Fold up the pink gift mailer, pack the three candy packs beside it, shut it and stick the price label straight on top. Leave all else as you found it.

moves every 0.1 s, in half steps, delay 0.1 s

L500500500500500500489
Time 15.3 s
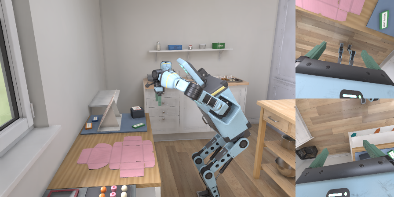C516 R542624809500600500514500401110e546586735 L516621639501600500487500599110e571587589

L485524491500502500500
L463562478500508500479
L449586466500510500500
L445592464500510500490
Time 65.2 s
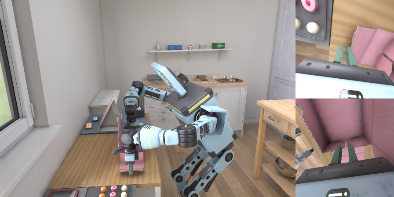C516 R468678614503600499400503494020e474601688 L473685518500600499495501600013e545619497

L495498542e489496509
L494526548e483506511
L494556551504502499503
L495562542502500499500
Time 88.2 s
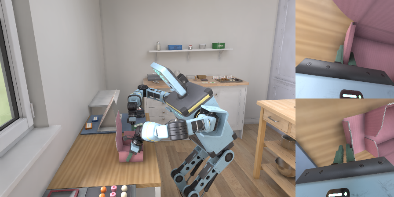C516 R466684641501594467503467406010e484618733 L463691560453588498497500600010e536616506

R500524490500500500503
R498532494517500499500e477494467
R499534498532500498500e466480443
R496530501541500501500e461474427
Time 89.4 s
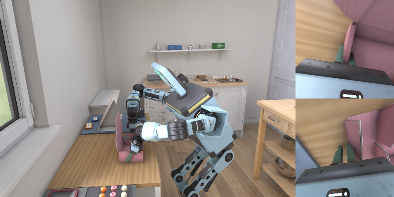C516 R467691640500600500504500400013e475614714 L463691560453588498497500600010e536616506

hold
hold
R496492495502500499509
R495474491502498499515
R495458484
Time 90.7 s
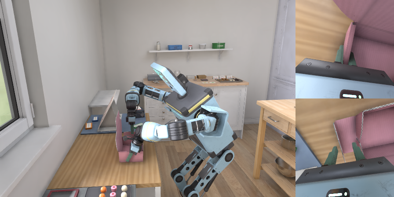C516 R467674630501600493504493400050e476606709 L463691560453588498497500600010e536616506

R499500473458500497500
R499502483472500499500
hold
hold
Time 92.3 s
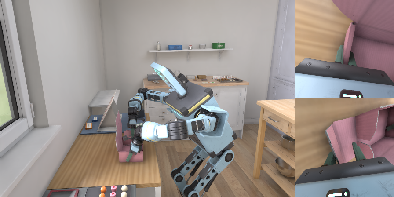C516 R467689633502584446503446416047e485626736 L463691560453588497497502600010e535616506

R498504484e491500489
R498494481497500500503
R497484480
R497474477497500500509
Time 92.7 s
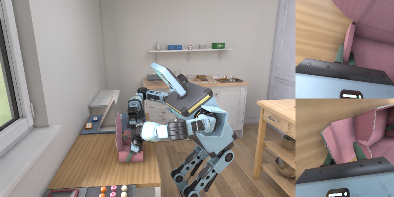C516 R467688631502585447503447415052e484625734 L463691560453588497497502600010e535616506

R498466471
R498464471
R498474478
hold
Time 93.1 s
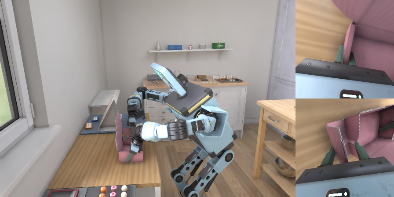C516 R467682626502585447503447415061e482623730 L463691560453588497497502600010e535616506

hold
hold
R498486478498500501513
R499472463498500501527
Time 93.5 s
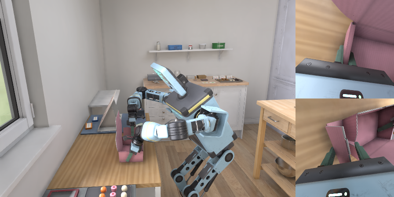C516 R467681625502584447503446416061e482622730 L463691560453588497497502600010e535616506

R498468456
R498470456500500500524
R498474456e483476462
R500478457500500500503
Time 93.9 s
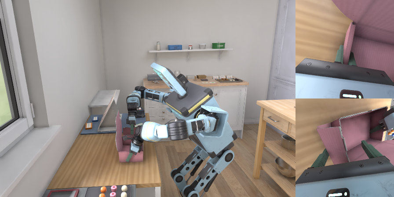C516 R468674616502585447503447416100e478619723 L463691560453588497497502600010e535616506

R498484461
R499490466
R498494474
R498498481
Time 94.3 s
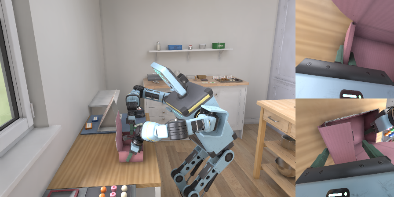C516 R468671608502585447503447415104e475615715 L463691560454589497497502600010e535616506

R497500490
hold
hold
R498498504484500499496
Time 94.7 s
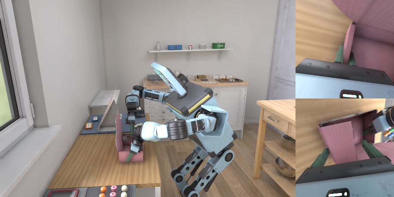C516 R468671607502585447503447415104e474615712 L463691560454589497497502600010e535616506

R497496510472500499482
R498500517472500499500
R498502514476498498482
R499510511487498500500
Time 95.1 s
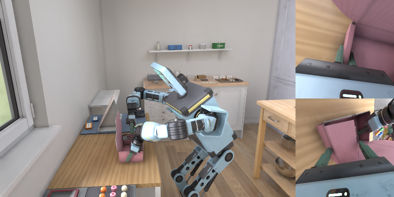C516 R468670609502574433502433426080e477621721 L463691560453588497497502600010e535616506

R499510508496500501483
R499514508504500499500
R498512504512500499493
R497514502522500498500e486476473 L498518501498500501500
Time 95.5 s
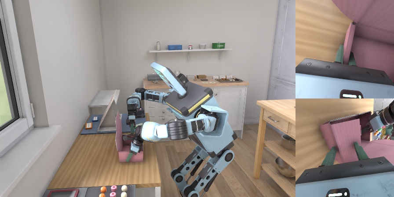C516 R468673612502574432503432427052e479623725 L463691560453588497497502600010e535616506

R497514500528500501500e484466459
R499512498534500501500
R497510500534502501500
R497506500520502500500
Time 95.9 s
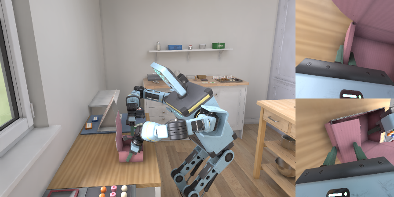C516 R468675612502587450503450413051e476617717 L463691560454588497497502600010e535616506

R497502500507500499497
hold
hold
hold
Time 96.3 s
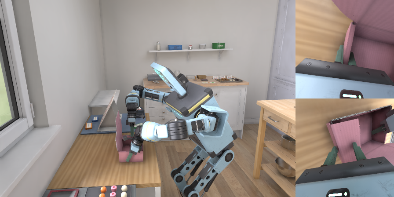C516 R468675612502590456503456410049e475615713 L463691560454589497497502600010e535616506

hold
R497508500517500502500
R497514500535500503500
R493516498540502509500
R489516499539504518497e494458421
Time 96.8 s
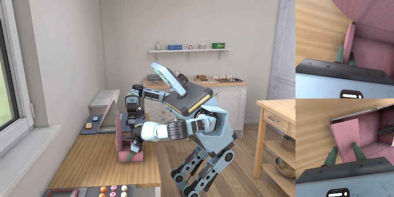C516 R468677612500596471504471404048e473612706 L463691560454589497497501600010e535616506

R486518501538504526500e500454419
R484518502533504533500
R481524502523504536500
R480532503511502534500
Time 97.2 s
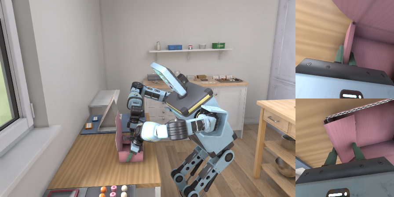C516 R465680612478598496504497400045e473603690 L463691560454589497497501600010e535616506

R478538502504502538500
R477540503499500538487
R485526507498500524500
R494510512501500507480
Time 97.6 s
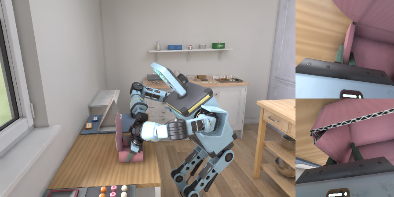C516 R461688613453588499504500400034e473603681 L463691560454589497497502600010e535616506

R495504516501500502500
R496504511500500500490 L497518500
R496504511502500499490
R496502508502500499490
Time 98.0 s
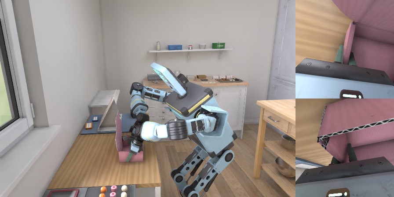C516 R461688615451587498504500400017e473603682 L463692560454589497497502600010e535616507

R498502507
hold
R498510504
R497520502502502499496
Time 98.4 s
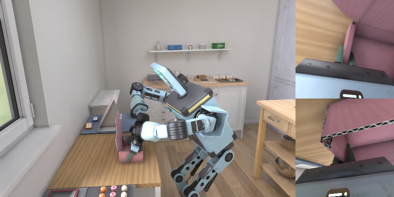C516 R461689615451587498504500400013e473603683 L463692560454589497497502600010e535616507

R497530502502500499504
R498534501502500496500
R498540501
R496544501
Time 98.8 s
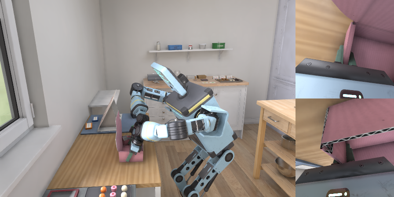C516 R461690616452588499503500400010e473605683 L463692560454589497497502600010e535616507

R494542502
R493538501
hold
hold
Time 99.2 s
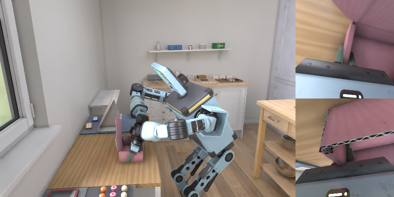C516 R461692616454589499503500400010e472606683 L463692560454589497497502600010e535616507

R493536501501498507532 L497518500498500501533
Re498510484
hold
hold
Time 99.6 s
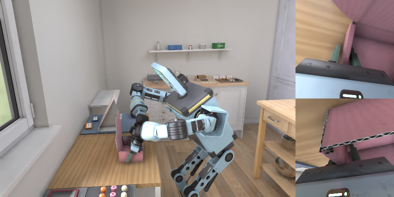C516 R461692615454589498503499400038e472605683 L463692560454589497497501600035e535616507

hold
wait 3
R491484502 L496468498498500504500
R493432501 L496418501499500506500
R495388496 L496384501502500509500e525440496
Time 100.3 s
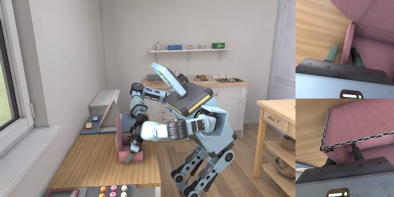C516 R461691616455589499504500400042e473604684 L463690560455589497497502600043e536615506

R503380500499502506503 L503386500504498505500
R505406514496514501500e512472539 L505410496509490498500
R503440530491526495505e506494546 L509442488514478492497
R505472552484540492500e504504555 L517462479522464486500
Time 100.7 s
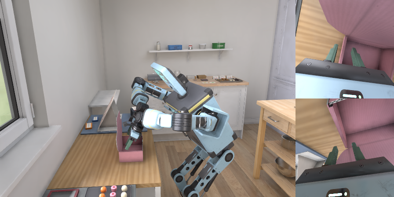C516 R461667617452588499499499400045e477594690 L463666559452588499494498600043e541604505

R510492565480552490504e506506564 L526474472528454481500
R514502570476556488500 L527480469530450480500
R514506570476558488505 L524482469530450480500
R513506569479558489500e509530574 L522484470530450480500
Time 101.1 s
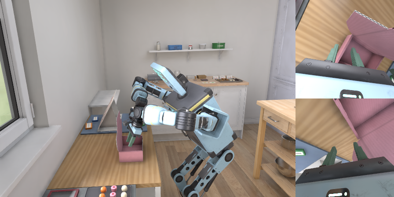C516 R463664630459591503463486408054e478595704 L468659554463593503461482590040e546602502

R513506569479556489505e516528576 L520484470527450479497
R513506569479556489500e520534578 L515482471524452479500
R513504569479558489504e523542576 L511482471521452478500
R511504570481558489500e529538574 L508482471519452475500
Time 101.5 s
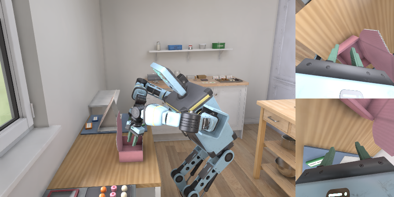C516 R465665645468595503427477436064e482602721 L472655547476596511428475564037e550603499

R511504570484558489500 L504482469519452475500
R513504569487558490500 L501480469516452475500
R513504569487558490503 L498480468515450473500
R512504571490560490500 L497480470515450473500e489490511
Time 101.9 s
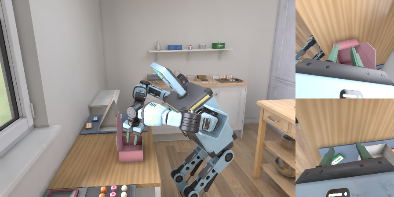C516 R468665661477597503405478477068e489609736 L473651541489598518406484529037e550602499

R512504571491560489500 L497482470514454476500e490490510
R513502569493560488500 L498488481509472485500
R513502569493560488504
R513504569494560489500
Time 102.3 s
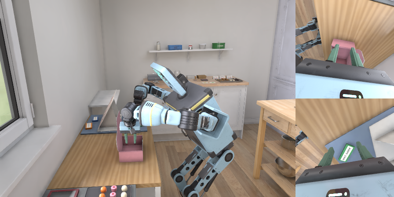C516 R470666676487599504404487524071e499615748 L473647535498597526400499497037e548601501

R513504569494560489500 L500500500
R513502569491560489500 L500500500500500500500
R512502564493556491500
R508502537498534494500
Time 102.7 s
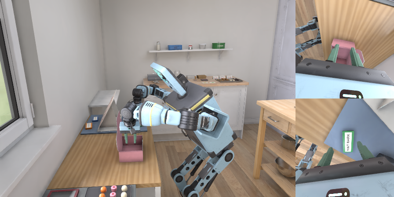C516 R473666692497600502425497566075e511623758 L473647535498597526400499497037e548601501

R501502512500512497500
hold
hold
L500500500
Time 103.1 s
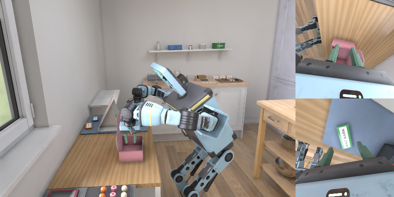C516 R474666697500600501436500577075e515626760 L473647535498597526400499497037e548601501

hold
R500500500 L502500499
R501498502 L503498500
hold
hold
